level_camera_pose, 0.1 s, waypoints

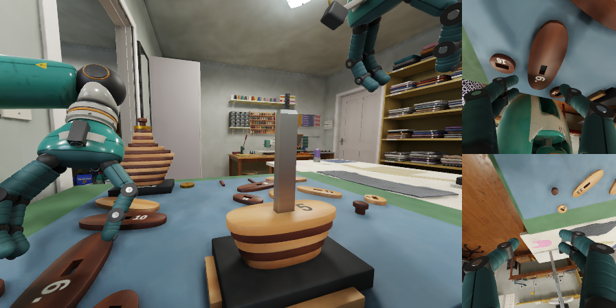R 256 -102 236, 50 85 14, -11 -9 99, 63, tips 0 -41 145, 12 40 146, -12 40 146. L -192 109 171, 16 86 -48, 89 8 45, 65, tips 0 42 145, 12 -40 147, -12 -40 147. Base. Head 0 5. Camera 1034, 0 9 100, 100 0 0
R564475309550585514489491599063t500500500i500500500m500500500 L452527293516586452589508545065t500500500i500500500m500500500 B500500500 E500500

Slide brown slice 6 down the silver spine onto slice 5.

R564474309550586513489491599063 L452527293516587452589509545066i500499500m500499500 E500501
